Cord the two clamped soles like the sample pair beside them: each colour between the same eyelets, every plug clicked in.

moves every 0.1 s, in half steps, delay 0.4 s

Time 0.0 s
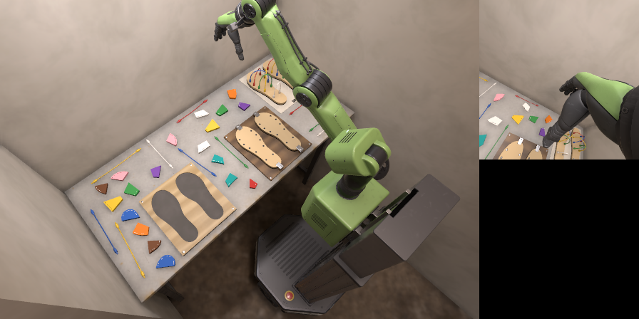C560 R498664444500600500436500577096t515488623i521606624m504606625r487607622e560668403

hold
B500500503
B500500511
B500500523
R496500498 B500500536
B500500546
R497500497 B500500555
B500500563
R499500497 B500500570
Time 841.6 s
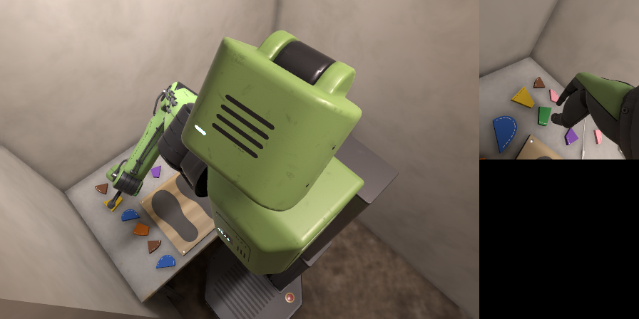C560 R402752363502599510424495564010t515529624i515565626m507544574r490540566e464665388

B450500499
B443500500
B440500500
B441500500
B446500500
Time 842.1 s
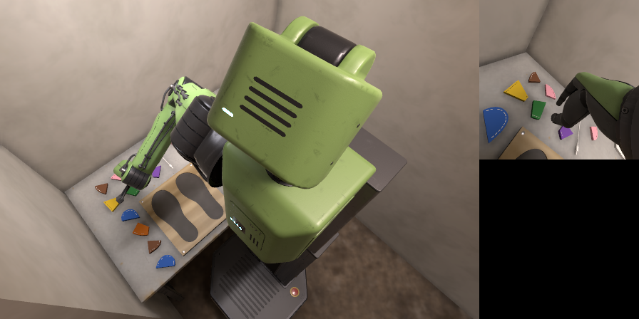C560 R412752373502599510424495564010t515529624i515565626m507544574r490540566e475665398

B455500500
B466500500
B481500500
B494500497
B500500490
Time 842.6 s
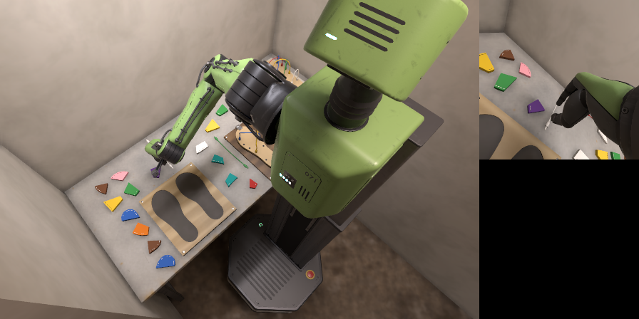C560 R434752394501600510424495564010t515529624i515565626m507544574r490540566e496665418

B501500478
B500500464
R506498505 B500500452
B500500443
R501500503500502500500 B500500435
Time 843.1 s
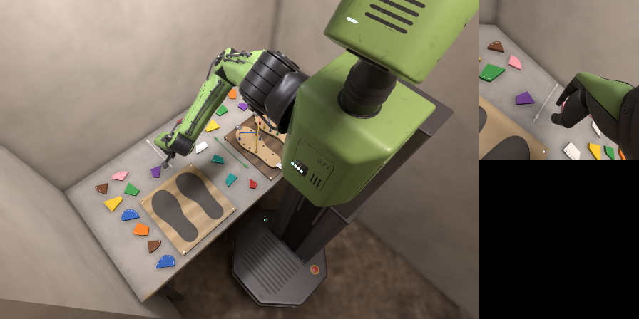C560 R439752400502599510425495566010t515529624i515565626m507544574r490540566e502665423

B500500428
B500500424
B500500422
B500500421
B500500423
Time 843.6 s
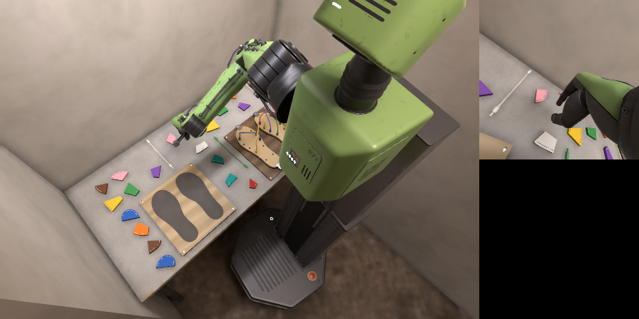C560 R456752426504599509442495581010t515529624i515565626m507544574r490540566e522665434

B500500428
B500500434
B500500442
B500500451
B500500462
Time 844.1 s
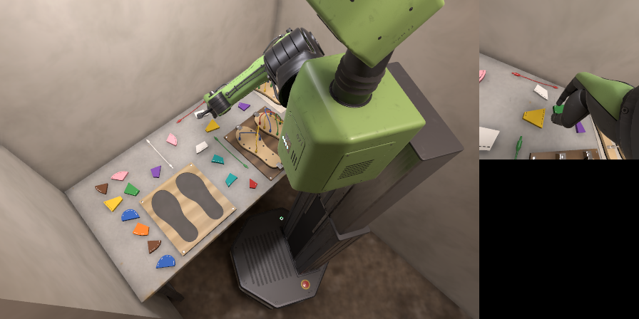C560 R485752452506600508468495594010t515529624i515565626m507544574r490540566e551665442

R498498499 B500500474
B500500486
R496498498
R496500498
hold
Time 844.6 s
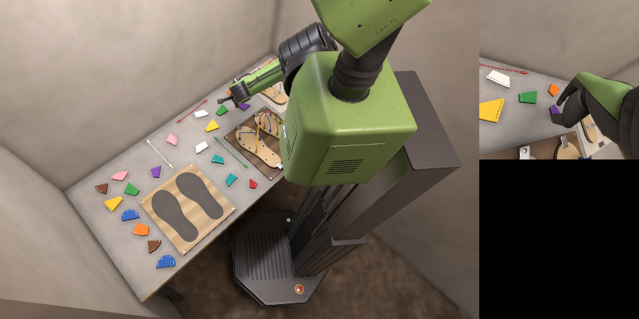C560 R505752464507600507484495599010t515529624i515565626m507544574r490540566e569665442

hold
hold
hold
Rt500495501i499507501
Rt500482503i499521502
Rt500468501i499533500
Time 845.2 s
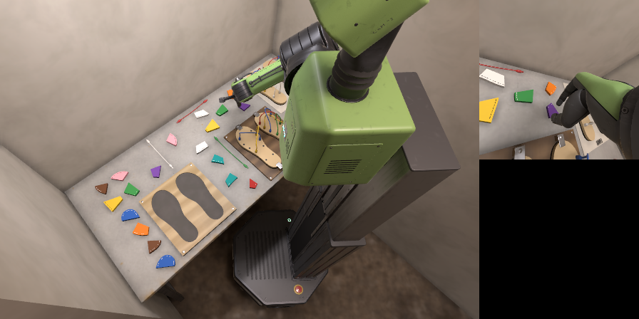C560 R506752464508599506484495599010t515529624i515565626m507544574r490540566e569665442

Rt501465498i501533497
Rt501475496i501521496
hold
Ri500503499
hold
hold
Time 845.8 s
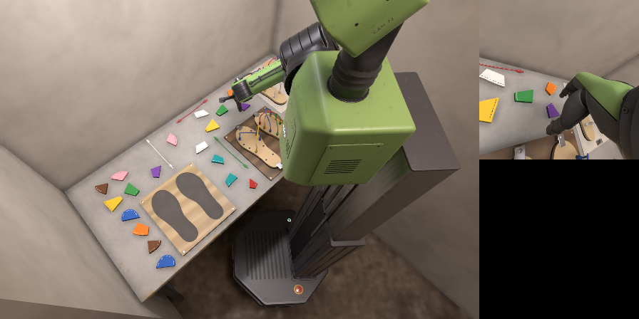C560 R506752464508599506484495599061t515496625i515600625m507544574r490540566e569665442

hold
R478506494498494499500t500504501i500496501
R452514489494486499500t500509502m500500499r500500499
R427520482492480498500t500504502i500498501m499500500r499500500
R412520477493474497500i500499501r499500500
R402518474493472497500r500500501
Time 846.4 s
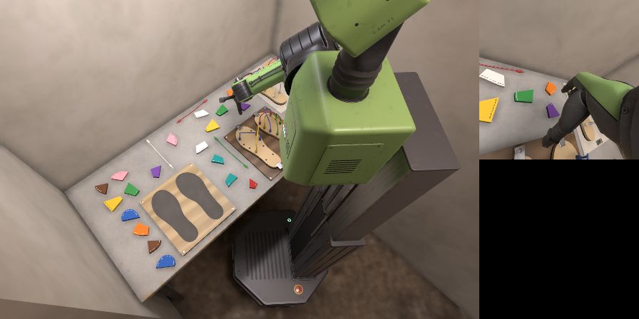C560 R504752463508600506483495598071t516488623i515605624m507544574r490540566e569667441

R402516474495470497500
R402516474495470497500m501500500r501500500
R402516474495470497500
R402516474495470496500
R404518475497470497500
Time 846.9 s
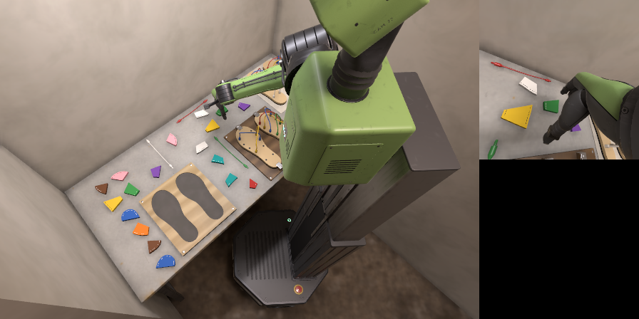C560 R481758457510600501461503592064t515493624i515600626m506544574r490540567e556680432

R412520477497472497500
R424518478497476497500
R446514484499482497500
R466508489498488499500
R483504494
